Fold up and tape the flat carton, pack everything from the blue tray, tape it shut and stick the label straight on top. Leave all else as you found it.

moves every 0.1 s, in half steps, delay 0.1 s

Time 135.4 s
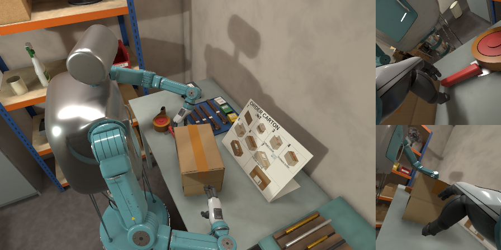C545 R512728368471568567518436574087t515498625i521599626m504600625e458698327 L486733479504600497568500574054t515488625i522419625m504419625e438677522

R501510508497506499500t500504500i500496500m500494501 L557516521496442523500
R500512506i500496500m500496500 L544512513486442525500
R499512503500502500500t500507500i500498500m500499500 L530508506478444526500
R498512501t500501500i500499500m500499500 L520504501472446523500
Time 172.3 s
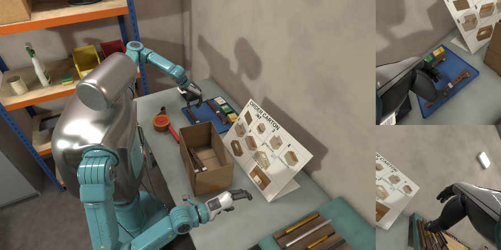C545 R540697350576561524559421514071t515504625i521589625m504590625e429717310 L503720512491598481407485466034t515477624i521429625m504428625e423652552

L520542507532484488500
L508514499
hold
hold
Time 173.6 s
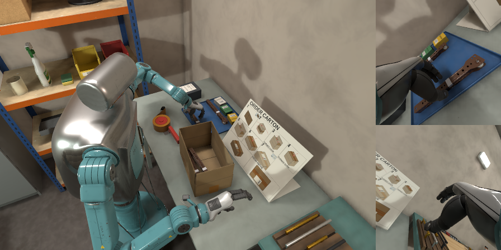C545 R540697350576561524559421514071t515504625i521589625m504590625e429717310 L507746514498600499410498457034t515477624i521429625m504428625e428682548

hold
hold
Lt500497500i500502500m500502500
Lt500495500i500504500m500504500
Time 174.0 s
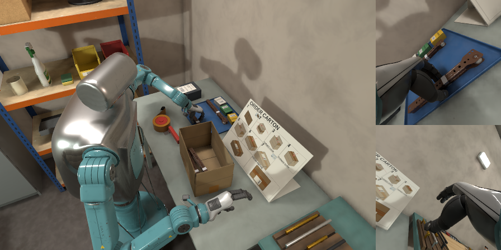C545 R540697350576561524559421514071t515504625i521589625m504590625e429717310 L507750514498600499410498457034t515477624i521429625m504428625e428685547

Lm500504500
Lt500496500i500504500m500504500
Lt500497500i500504500m500504500
Lt500502500i500505500m500504500
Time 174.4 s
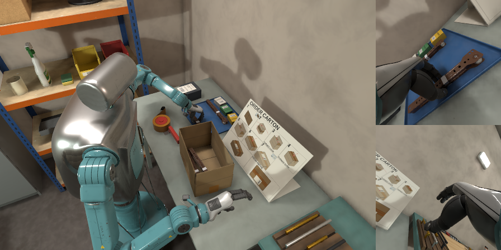C545 R540697350576561524559421514071t515504625i521589625m504590625e429717310 L507750514498600499410498457025t515473624i521432625m504433625e428685547

Lt500502500i500505500m499500500
Lt500499500i500501500
Lt501484496i499509497m500505498
Lt503470489i499518493m501510496
Lt504462483i499525489m501513495
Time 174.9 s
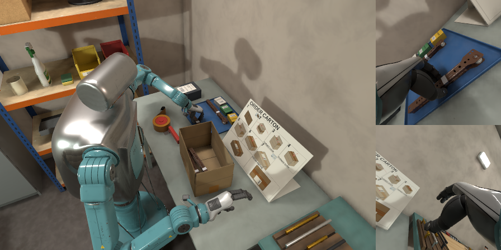C545 R540697350576561524559421514071t515504625i521589625m504590625e429717310 L507750514498600499410498457021t515471624i521436625m504435625e428685547

Lt504464484
Lm500513495
Lt504463483
hold
hold
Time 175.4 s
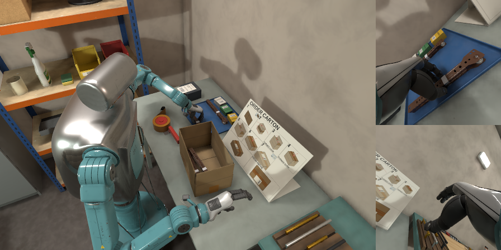C545 R540697350576561524559421514071t515504625i521589625m504590625e429717310 L507750514498600499410498457019t515471624i526437625m504436625e428685547

L500464500
L502426499497502499500
L515400494486502497500
L525394488473504495500t507463482
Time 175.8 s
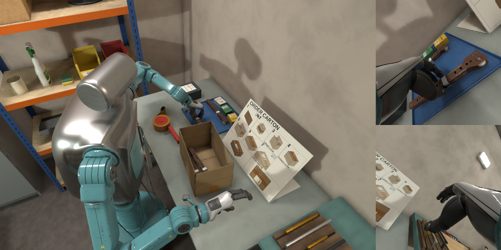C545 R540697350576561524559420514071t515504625i521589625m504590625e429718310 L508740514499600497409498458019t514471624i526438625m504435625e428680548

L535396478461504493500
L538400471457502493500
L538404460455502494500t508463483i493523490m501514494
L537410452456504497500
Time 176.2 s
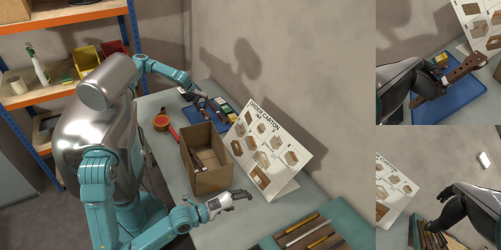C545 R540697350576561524559420514071t515504625i521589625m504590625e429717310 L515719508503595470408490461019t514470624i526438625m504435625e428670551

L530418439460508500500
L524424427463512503500i505523491m501511495
L516428419470516505500
L512434412476518505500t500464483i504525490m501509496e570536469
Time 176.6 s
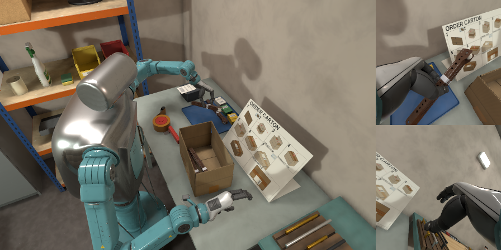C545 R540697350576561524559421514071t515504625i521589625m504590625e429718310 L521702493499583444406480472018t521470624i518436625m504438624e434676549

L508440407481518507500e578524464
L504442404489516511500
L504446402494514513500m500513495
L504450398501514513500
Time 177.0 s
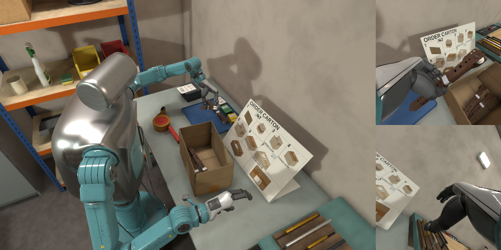C545 R540697350576561524559421514071t515504625i521589625m504590625e429717310 L522689473486576436405471486019t516470624i525437625m505435625e451682541

L503454394510512509500
L502460392519508506500
L501474389528506500500m501515493
L497492386536504495500e584434410
